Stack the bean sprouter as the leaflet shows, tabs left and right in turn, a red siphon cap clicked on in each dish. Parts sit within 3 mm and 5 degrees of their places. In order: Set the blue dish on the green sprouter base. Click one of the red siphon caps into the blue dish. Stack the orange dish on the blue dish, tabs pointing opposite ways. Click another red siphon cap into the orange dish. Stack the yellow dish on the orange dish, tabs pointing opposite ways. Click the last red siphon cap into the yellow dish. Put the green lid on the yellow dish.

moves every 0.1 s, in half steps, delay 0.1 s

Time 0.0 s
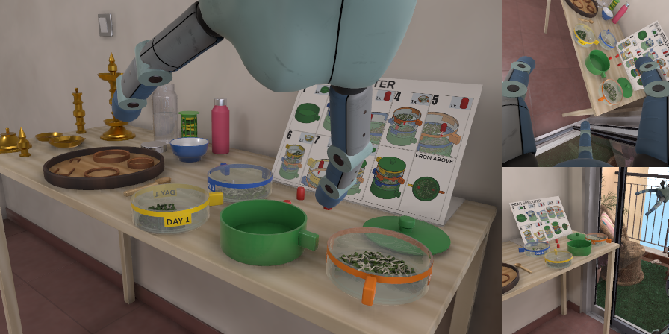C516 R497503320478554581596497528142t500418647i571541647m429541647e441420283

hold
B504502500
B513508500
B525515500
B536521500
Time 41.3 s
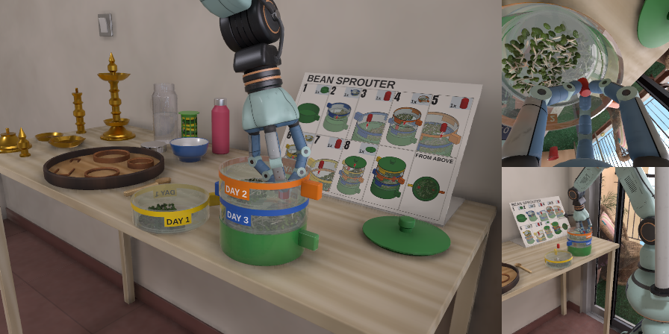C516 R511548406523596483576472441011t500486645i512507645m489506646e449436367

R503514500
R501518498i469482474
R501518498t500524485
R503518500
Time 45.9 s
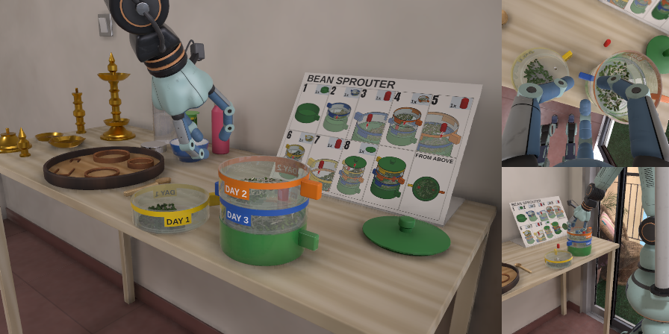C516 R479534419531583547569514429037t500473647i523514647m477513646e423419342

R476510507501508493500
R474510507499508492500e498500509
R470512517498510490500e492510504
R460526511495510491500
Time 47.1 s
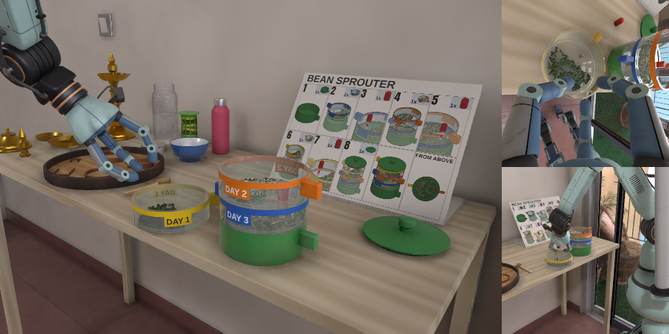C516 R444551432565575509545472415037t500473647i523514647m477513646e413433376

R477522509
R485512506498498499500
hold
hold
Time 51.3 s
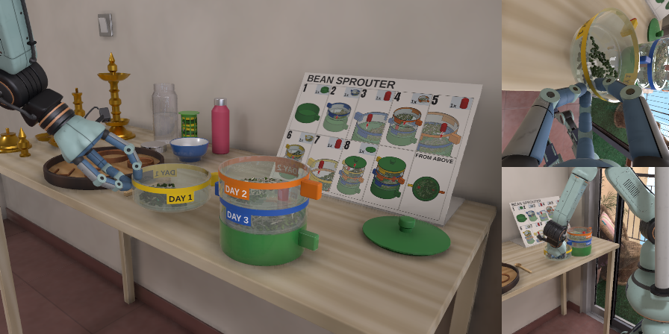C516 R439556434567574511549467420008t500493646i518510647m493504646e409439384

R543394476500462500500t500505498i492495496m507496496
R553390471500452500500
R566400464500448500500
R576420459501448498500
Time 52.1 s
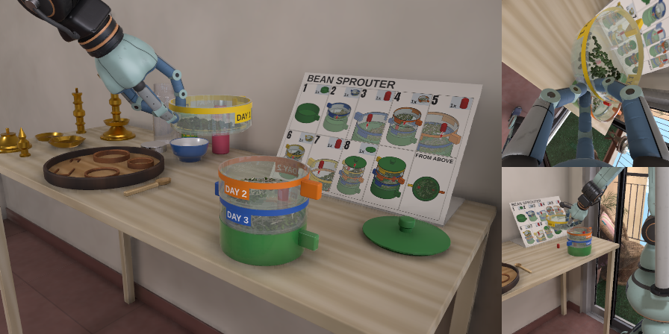C516 R465523421547574548588468464007t500494646i517510647m493504646e417418332

R537496484500480500500
R531498484500482500500
R530498483500484500500
R531498484501484498500
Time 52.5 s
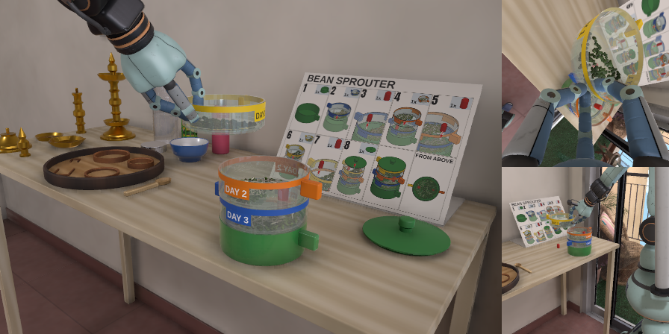C516 R473522417538575555593468479007t500494646i517510647m493504646e414417329

R531498484501482498500
R534498484501478498500
R543498479501470498500
R556498473504460498500
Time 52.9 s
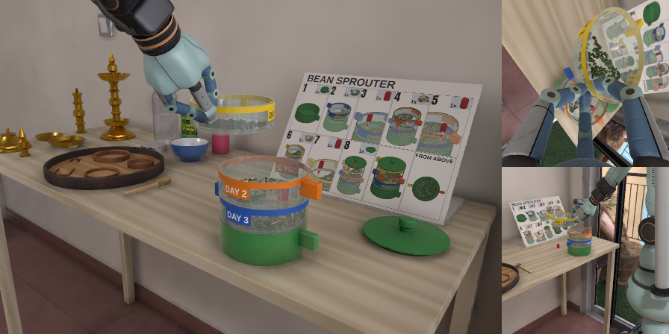C516 R480522414529574560595468494007t500494646i517510647m493504646e415417332

R568498468503450500500
R576498464501442498500
R575502463500438500500
R569504466500438500500
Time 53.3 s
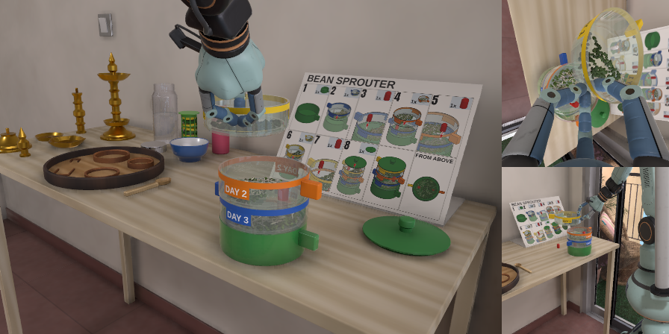C516 R494522407504574568589467530007t500494646i517510647m493504646e427419340

R568508468501438498500
R564516470501440498500
R560524472500448500500
R554528475502456501500
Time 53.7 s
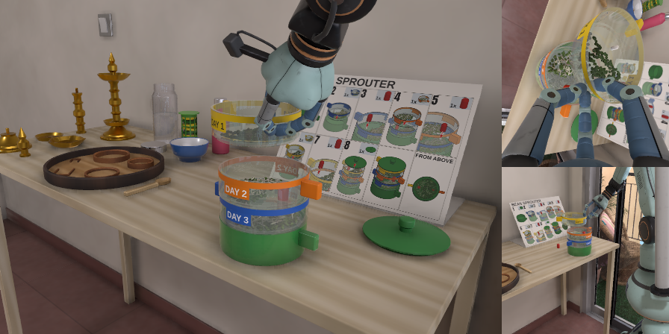C516 R508525400474574562566467567007t500494646i517510647m493504646e452428344

R542524480503466500500
R529520487501476498500
R516512493500486500500
R511508496500492500500
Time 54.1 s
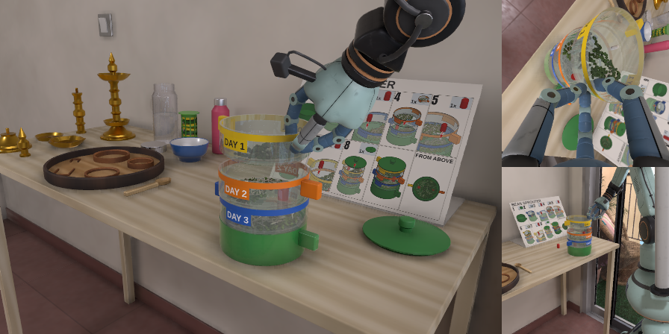C516 R516530396460574555549467581007t500494646i517510647m493504646e467438346

hold
hold
hold
R499508502497496500500
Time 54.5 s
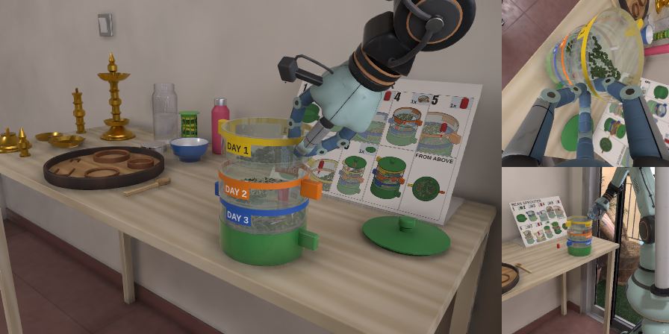C516 R517530396459574554547467582007t500494646i517510647m493504646e470440346

R499518502496492499500
R500522503
R500518500
R498516499500500500500
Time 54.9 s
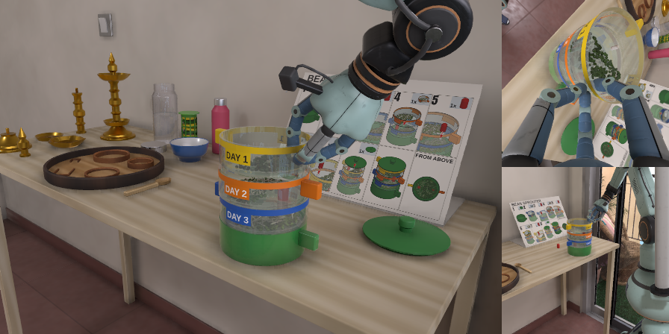C516 R517534396458575551544468584007t500494646i517510647m493504646e471441347

R498512499t500503498i495497497m505497497
R500506500t500501499i498499499m502499499
R500502500t500499500i501501500m499501500
R500500500t500497500i503502500m497502500
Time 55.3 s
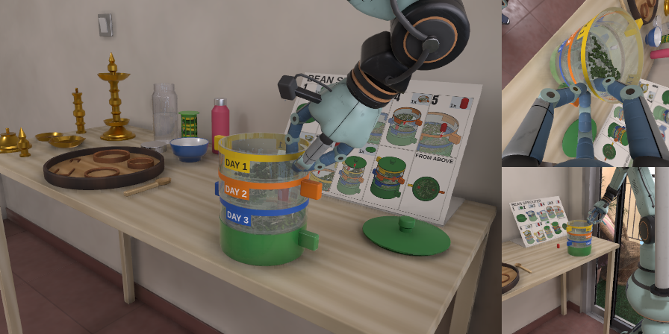C516 R516536396458575551544468584008t500493646i517510647m492504646e472442348

Rt500495500i504502500m495503500
Rt500482500i513507499m487508500
Ri509505499m488507500
Ri503502500
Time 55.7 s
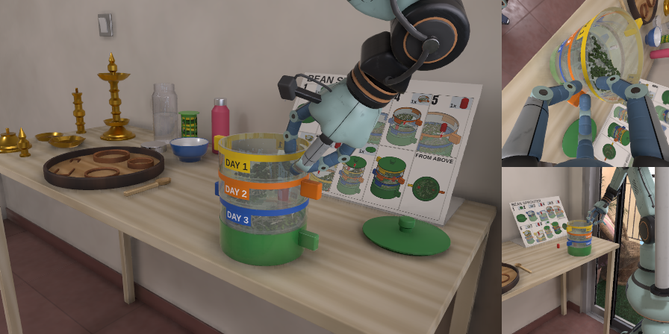C516 R516536396458575551544468584027t500482646i525514647m484509646e472442348

Ri496498500
hold
Ri496498500m499501500
hold
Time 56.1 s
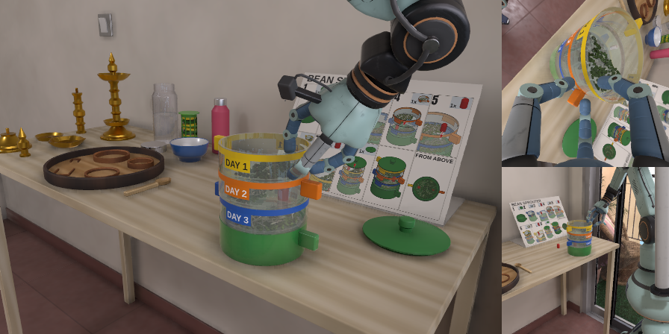C516 R516536396458575551544468584036t500474646i523514646m478512646e472442348

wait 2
R500482500
R500462503t500504500i497498500m503498500
R499444504497500500500t500503499i496498499m504498499
R500432513494504501500t500503500i497498500m503499500
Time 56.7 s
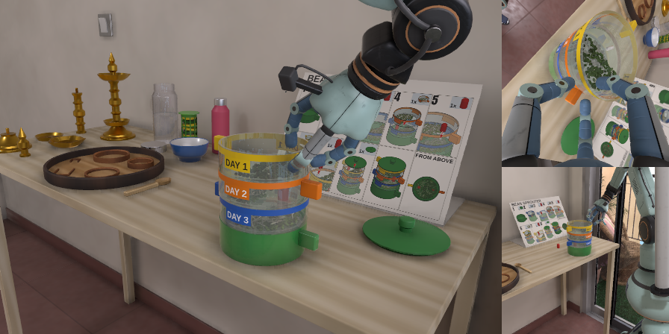C516 R516532396458575551544468584034t500475646i522513646m478512646e470441347

R500430534489512504500t500502499i497498499m503498499
R502438561479522506500t500499501i501500501m499500501
R502456589470532509500t500502500i497498499m503498499
R502472611465540508500t500498501i501500501m499501501
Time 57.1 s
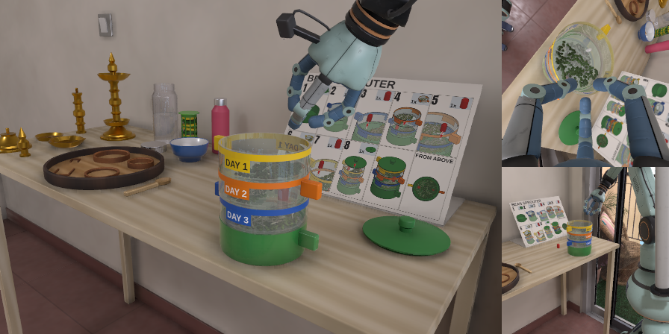C516 R517518403461579547552477582027t500478646i519511646m482511646e465437349

R502494621462544508500t500500501
R501514618462544508500m499501501
R503540603466538506500t500501500
R503560588473532504500
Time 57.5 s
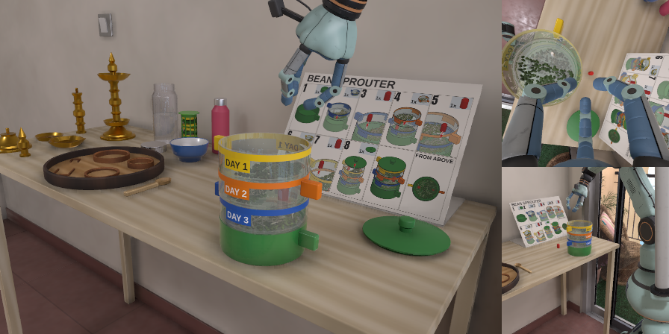C516 R517516427468588534575502566028t500477647i519511647m481511647e465443361

R502578564480524502500
R500594544486516501500
R500606534489512501500
R501610527490510502500
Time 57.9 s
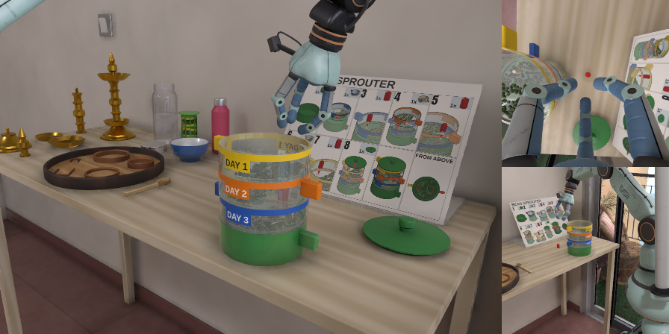C516 R517532442471593524586514550028t500478647i519511647m481511647e470455373

R501600521493508502500
R500584516496506499500
R499562507498504499500
R499546502
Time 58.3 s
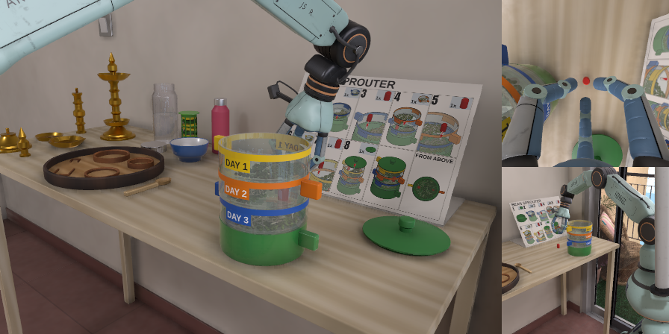C516 R517554447472594520588518543028t500478647i519511647m481511647e473467380

R500530500
R500516500
R500506500
hold
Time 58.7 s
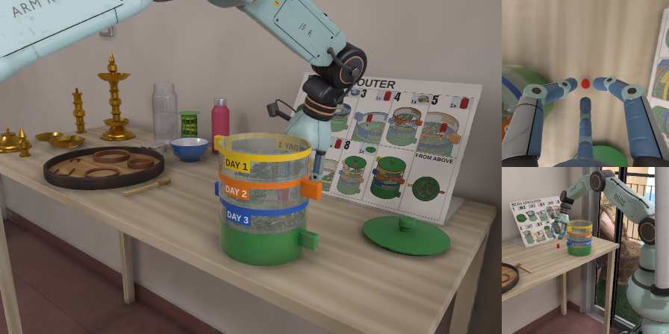C516 R517561447472594520589517543028t500478647i519511647m481511647e475470381

hold
R501518498
R501538498
R501546498
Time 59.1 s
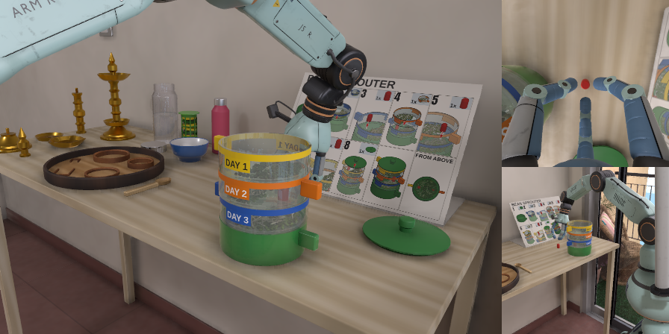C516 R517562447472594520589517543028t500478647i519511647m481511647e475471381

R500544500
R500534500498502499500
R502518501
hold
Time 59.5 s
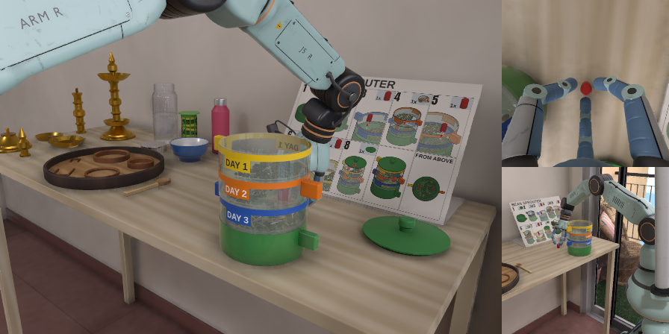C516 R518571447472594520589517542028t500478647i519511647m481511647e476475383

R500502500
Rt500505500i495498500m505497500
hold
Rt500505500i495497500m505497500
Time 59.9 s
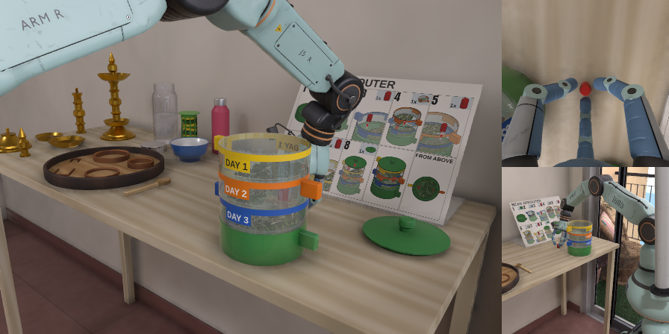C516 R518572447473594520589517542026t500479647i519510647m482511647e476476383

Rt500505500i495497500m505497500
Rt500505500i495497500m505497500
Rt500500499i499499499m503498499
Rt500504497i493496496m506496496
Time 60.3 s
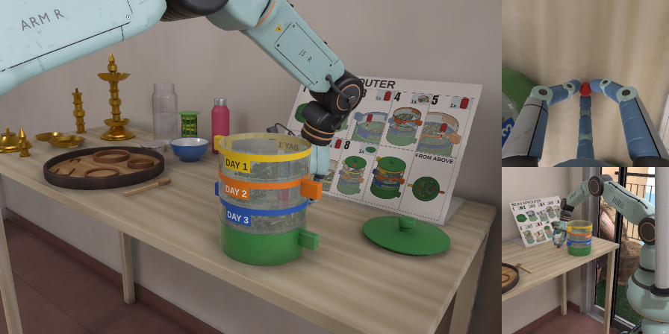C516 R518572447473594520589517542015t500485647i514508648m487508648e476475383

Rt500509495i488493493m510494493
Rt500511495i487493492m512494493
Rt500508497i490494495m509495495
Ri490494495
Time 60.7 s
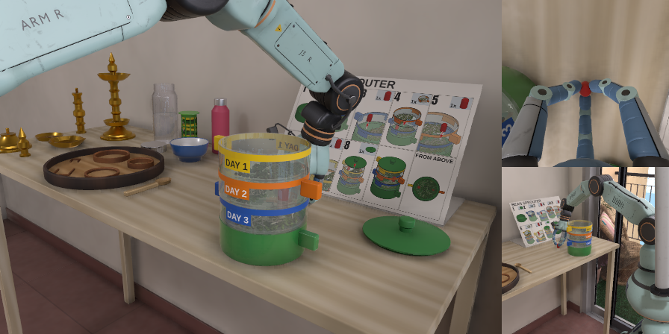C516 R518572447473594520589517542013t500485646i513507647m488507646e476476383

hold
hold
R500480500
R498458499
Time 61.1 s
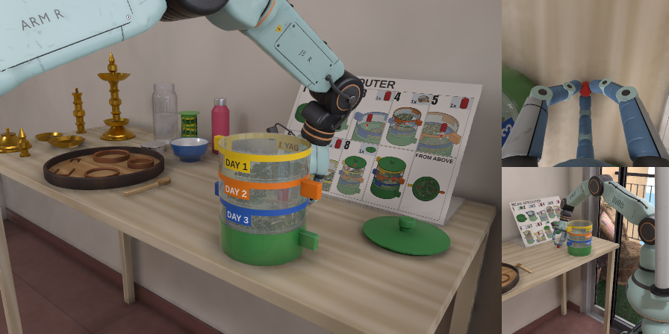C516 R518572447473594520589517542013t500485646i513507647m488507646e476476383

R495434496
R495416493
R490394487
R485378480498500499500
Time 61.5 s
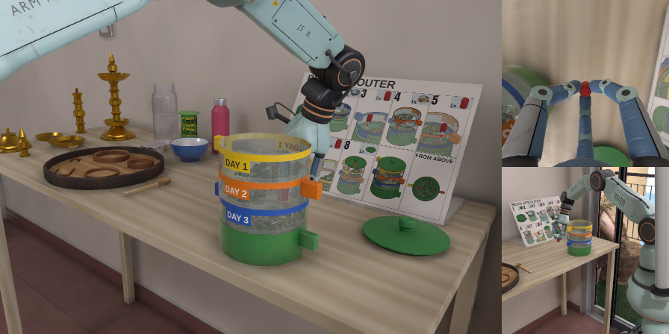C516 R517559446473594520589517542013t500485646i513507647m488507646e474468381

R479372472497502497500
R474376466t500510495i488492493m511494494
R468390460496502499500t500511495i487491492m512494493
R463412454496504499500i486491492m513493493
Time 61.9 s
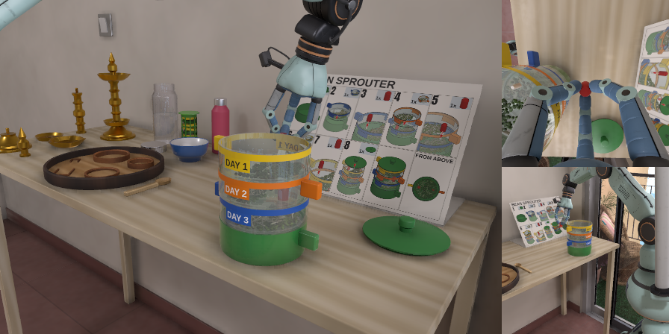C516 R513532440474595520590516541013t500485646i513507647m488507646e465451373

R460442448497504497500
R458472444495504496500
R455506442494504498500
R453530443494504498500
